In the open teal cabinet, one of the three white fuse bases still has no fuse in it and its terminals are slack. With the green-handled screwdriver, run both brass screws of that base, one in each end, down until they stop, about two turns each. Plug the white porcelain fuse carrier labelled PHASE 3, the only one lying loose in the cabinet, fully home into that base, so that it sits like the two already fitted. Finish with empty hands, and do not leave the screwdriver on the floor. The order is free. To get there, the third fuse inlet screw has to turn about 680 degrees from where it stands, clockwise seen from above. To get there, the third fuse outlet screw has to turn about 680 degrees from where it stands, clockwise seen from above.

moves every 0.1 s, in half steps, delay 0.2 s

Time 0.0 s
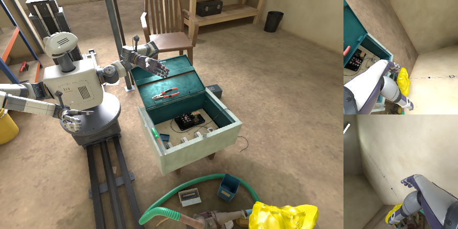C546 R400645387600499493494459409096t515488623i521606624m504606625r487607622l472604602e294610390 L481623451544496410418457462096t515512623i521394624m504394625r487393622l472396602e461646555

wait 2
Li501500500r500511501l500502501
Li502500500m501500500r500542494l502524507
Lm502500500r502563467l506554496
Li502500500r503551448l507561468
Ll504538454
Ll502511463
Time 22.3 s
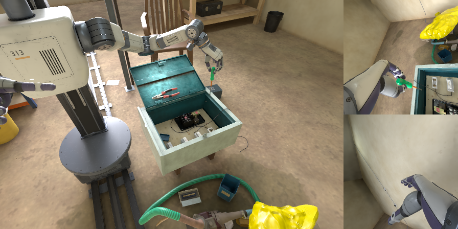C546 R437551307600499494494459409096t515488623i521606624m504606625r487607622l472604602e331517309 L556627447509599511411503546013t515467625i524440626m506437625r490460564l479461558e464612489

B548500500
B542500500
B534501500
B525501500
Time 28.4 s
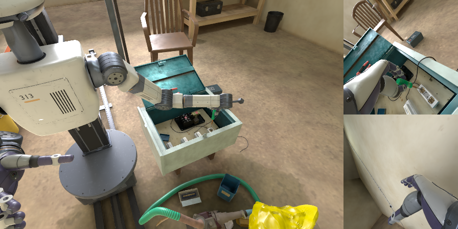C546 R448571281600499493493459409096t515488623i521606624m504606625r487607622l472604602e342537283 L566702449496600503514504401012t516466624i524441625m507438625r490459561l479460555e488655427

hold
hold
L500502500500512500500
L500502500500530500500
L498502500500554500500
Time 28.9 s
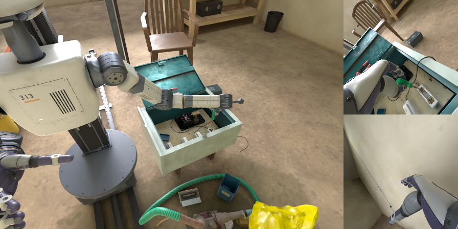C546 R448571281600499493493459409096t515488623i521606624m504606625r487607622l472604602e342537283 L566702449496600503514504401011t516466624i524441625m507438625r490459561l479460555e488655427

L498502498500574500500e434502562
L496502498500584500500
L496502500498584500500
L496502500498586500500e434478574
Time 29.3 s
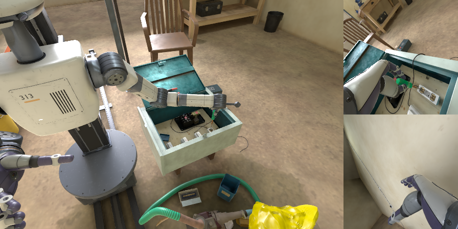C546 R448571281600499494494459409096t515488623i521606624m504606625r487607622l472604602e342537283 L566702448497600505471504404011t516466624i524441625m507438625r490459561l479460555e476656439

L498502500498586498500
L498502502500586498500
L496502502500584500500e462442571
L496502502498586500500
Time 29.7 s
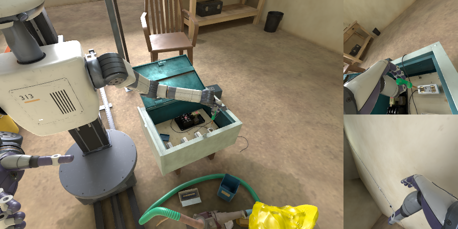C546 R448571281600499494494459409096t515488623i521606624m504606625r487607622l472604602e342537283 L565702448500600505422503438011t516466624i524441625m507438625r490459561l479460555e464650453

L498502502498586500500e488428562
L498502504498580500500e501434548
L500502502498572500500
L500502504498568500500
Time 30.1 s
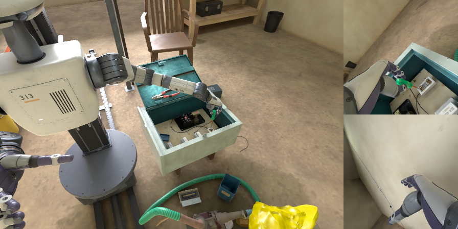C546 R448571281600499494493459409096t515488623i521606624m504606625r487607622l472604602e342537283 L565702448503600505400503494011t516466624i524441625m507438625r490459561l479460555e461636465

L500502506498562500500e529448519
L500502506500560498500e516502494
L502502502500562498500e509552470
L502502502498572500500e525554461
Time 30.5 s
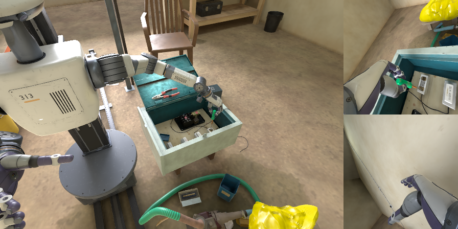C546 R448571281600499493493459409096t515488623i521606624m504606625r487607622l472604602e342537283 L564702449504600503408502540011t516466624i524441625m507438625r490459561l479460555e466626470

L500502502498578502500
L500502502498582500500
L502500500500576500500
L502500500500558500500
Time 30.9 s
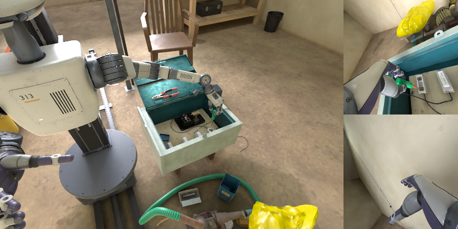C546 R448571281600499493494459409096t515488623i521606624m504606625r487607622l472604602e342537283 L564702449505600500440503580011t516466624i524441625m507438625r490459561l479460555e475633462

L502500500500536500500
hold
hold
hold
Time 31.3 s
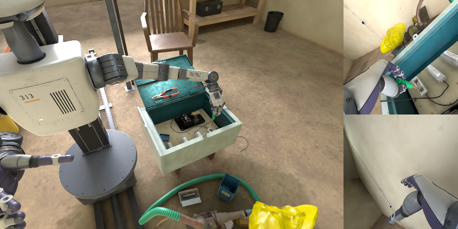C546 R448571281600499493493459409096t515488623i521606624m504606625r487607622l472604602e342537283 L565702449505600497472504596011t516466624i524441625m507438625r490459561l479460555e484631458

hold
hold
L500502502
L500504502
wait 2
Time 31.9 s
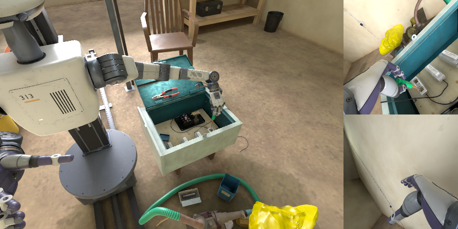C546 R448571281600499493493459409096t515488623i521606624m504606625r487607622l472604602e342537283 L565702449505600497472504596011t516466624i524441625m507438625r490459561l479460555e484631458

L500488500
L500478500500498502500
L498476500500486500500
L498484500498470498500
L498494502500440498500
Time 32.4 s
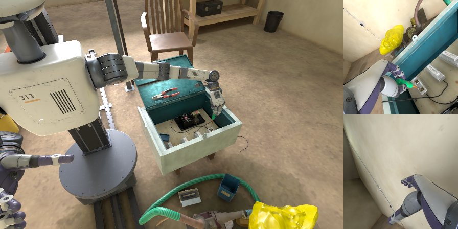C546 R448571281600499493494459409096t515488623i521606624m504606625r487607622l472604602e342537283 L565699449504600498471503596011t516466624i524441625m507438625r490459561l479460555e482630460

L500498498500416500500e413524525
L500498496500408500500e412542507
L502498494498412498500e425560482
L502498496500412498500e441556474
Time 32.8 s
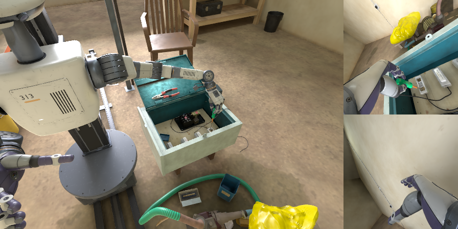C546 R448571281600499494494459409096t515488623i521606624m504606625r487607622l472604602e342537283 L564698449505600500432503573011t516466624i524441625m507438625r490459561l479460555e467635464

L502500496500412498500
L504500496500410498500e473558455
L504500498500406500500
L504500498500402500500
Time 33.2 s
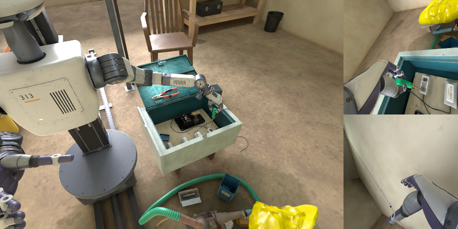C546 R448571281600499493493459409096t515488623i521606624m504606625r487607622l472604602e342537283 L565698449505600503402504518011t516466624i524441625m507438625r490459561l479460555e457647458

L504500500502400500500
L504500500502400502500
L504502500502398502500
L504502500502398502500
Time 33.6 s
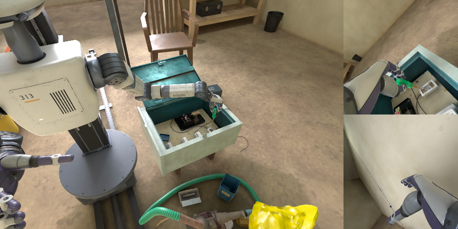C546 R448571281600499493493459409096t515488623i521606624m504606625r487607622l472604602e342537283 L565698449503600505413505451011t516466624i524441625m507438625r490459561l479460555e462661439

L504500502502398502500
L502500502500398502500
L502500502500400502500e596474437
L500500500500412504500
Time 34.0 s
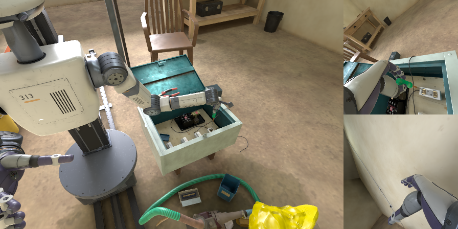C546 R448571281600499493493459409096t515488623i521606624m504606625r487607622l472604602e342537283 L566698449499600505467504406011t516466624i524441625m507438625r490459561l479460555e478663421

L500498500502434504500
L500500500500458504500
L500500500500482502500
hold
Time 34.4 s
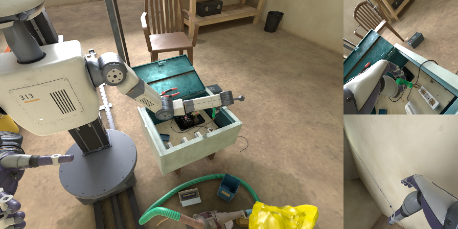C546 R448571281600499493493459409096t515488623i521606624m504606625r487607622l472604602e342537283 L566698450496600504522505403011t516466624i524441625m507438625r490459561l479460555e492657413

hold
hold
hold
L500502498498496502500
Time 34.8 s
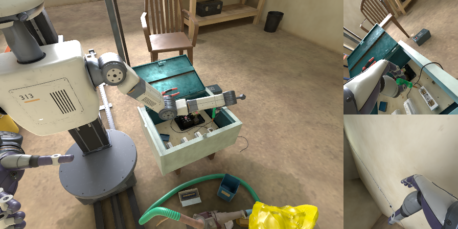C546 R448571281600499493494459409096t515488623i521606624m504606625r487607622l472604602e342537283 L566698450495600503527504404011t516466624i524441625m507438625r490459561l479460555e492657413

L498504496496492504500
L498510498498492504500
L500514500
L500514500
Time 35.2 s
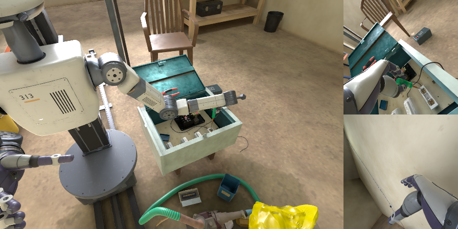C546 R448571281600499493493459409096t515488623i521606624m504606625r487607622l472604602e342537283 L566698449493600502529503404011t516466624i524441625m507438625r490459561l479460555e494656412

L500510500
hold
hold
hold
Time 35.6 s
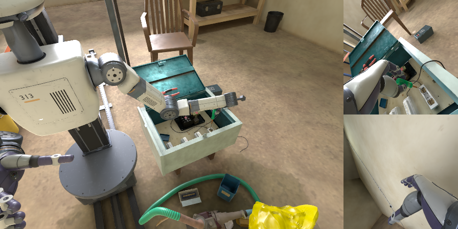C546 R448571281600499493493459409096t515488623i521606624m504606625r487607622l472604602e342537283 L566701449492600501531504405011t516466624i524441625m507438625r490459561l479460555e494656412

hold
hold
L500498500
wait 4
L502502498
L502504498
L500506500
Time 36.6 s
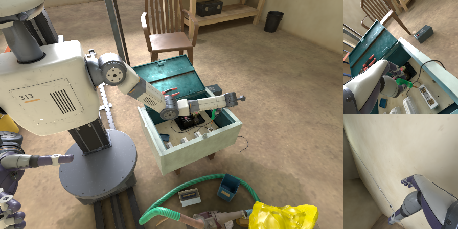C546 R448571281600499493493459409096t515488623i521606624m504606625r487607622l472604602e342537283 L566701449492600501531504405011t516466624i524441625m507438625r490459561l479460555e494656412

hold
L500504500
hold
hold
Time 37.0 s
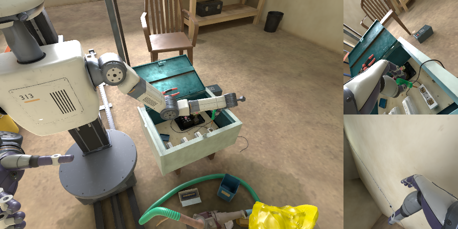C546 R448571281600499493493459409096t515488623i521606624m504606625r487607622l472604602e342537283 L566702449493600501531504405011t516466624i524441625m507438625r490459561l479460555e494656412

hold
L498502500500514500500
L498502500500532500500
L498502500500558500500
L500502498498578500500
